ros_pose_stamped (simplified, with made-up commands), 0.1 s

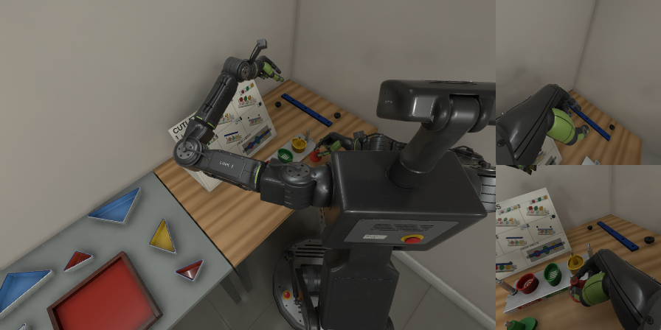R 344 95 94, -16 76 -63, 98 21 0, 4, tips 15 33 124, 16 60 125, 7 44 64, -10 41 57, -21 40 51. L 523 255 322, 14 -75 -64, -98 -18 -1, 18, tips 15 -24 124, 15 -70 126, 7 -44 74, -10 -40 66, -21 -39 59. Base. Camera -287 291 886, 58 8 -81, 6 -100 -6
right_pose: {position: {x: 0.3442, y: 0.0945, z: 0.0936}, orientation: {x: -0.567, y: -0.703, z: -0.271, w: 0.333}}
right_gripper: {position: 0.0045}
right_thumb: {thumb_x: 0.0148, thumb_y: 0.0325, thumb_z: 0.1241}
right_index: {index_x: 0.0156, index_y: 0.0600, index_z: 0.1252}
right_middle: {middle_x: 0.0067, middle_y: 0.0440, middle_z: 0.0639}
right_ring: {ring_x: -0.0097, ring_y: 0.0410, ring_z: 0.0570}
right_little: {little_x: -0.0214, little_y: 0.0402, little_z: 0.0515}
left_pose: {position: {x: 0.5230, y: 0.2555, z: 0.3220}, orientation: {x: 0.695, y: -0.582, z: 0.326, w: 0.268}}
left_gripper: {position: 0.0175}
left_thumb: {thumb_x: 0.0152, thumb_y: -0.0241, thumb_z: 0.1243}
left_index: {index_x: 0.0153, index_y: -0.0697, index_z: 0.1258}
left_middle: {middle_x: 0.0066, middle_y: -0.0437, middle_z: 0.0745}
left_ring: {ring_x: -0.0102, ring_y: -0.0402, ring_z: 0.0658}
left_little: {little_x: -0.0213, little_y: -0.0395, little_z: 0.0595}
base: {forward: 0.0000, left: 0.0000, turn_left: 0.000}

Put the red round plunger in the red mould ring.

right_pose: {position: {x: 0.3339, y: 0.1413, z: 0.1073}, orientation: {x: -0.516, y: -0.743, z: -0.248, w: 0.348}}
right_gripper: {position: 0.0000}
right_thumb: {thumb_x: 0.0160, thumb_y: 0.0470, thumb_z: 0.1194}
right_index: {index_x: 0.0176, index_y: 0.0457, index_z: 0.1203}
right_middle: {middle_x: 0.0067, middle_y: 0.0448, middle_z: 0.0632}
right_ring: {ring_x: -0.0105, ring_y: 0.0417, ring_z: 0.0564}
right_little: {little_x: -0.0210, little_y: 0.0403, little_z: 0.0513}
left_pose: {position: {x: 0.5232, y: 0.2560, z: 0.3218}, orientation: {x: 0.695, y: -0.582, z: 0.326, w: 0.269}}
left_gripper: {position: 0.0173}
left_thumb: {thumb_x: 0.0156, thumb_y: -0.0247, thumb_z: 0.1243}
left_index: {index_x: 0.0159, index_y: -0.0700, index_z: 0.1257}
left_middle: {middle_x: 0.0066, middle_y: -0.0437, middle_z: 0.0747}
left_ring: {ring_x: -0.0103, ring_y: -0.0399, ring_z: 0.0660}
left_little: {little_x: -0.0218, little_y: -0.0396, little_z: 0.0591}
base: {forward: 0.0000, left: -0.0001, turn_left: 0.000}
